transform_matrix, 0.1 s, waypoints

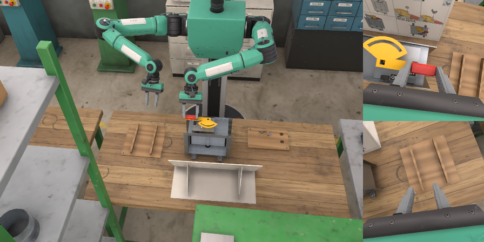R 536 -322 195, 47 -7 -88, -15 -99 0, 40. L 657 -93 252, 42 1 -91, -1 -100 -2, 52. Base. Camera 1870 55 1579, -66 -11 -75, -12 99 -4
right matrix: 0.869 -0.146 0.473 0.536 -0.128 -0.989 -0.072 -0.322 0.478 0.002 -0.878 0.195; gripper: 0.040
left matrix: 0.906 -0.007 0.422 0.657 -0.014 -1.000 0.013 -0.093 0.422 -0.018 -0.906 0.252; gripper: 0.052
base: 0.000 0.000 0.000

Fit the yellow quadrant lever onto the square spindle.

right matrix: 0.866 -0.143 0.478 0.536 -0.124 -0.990 -0.070 -0.322 0.484 0.001 -0.875 0.195
left matrix: 0.909 0.001 0.416 0.659 0.000 -1.000 0.003 -0.091 0.416 -0.003 -0.909 0.246; gripper: 0.043
base: 0.000 0.000 0.001
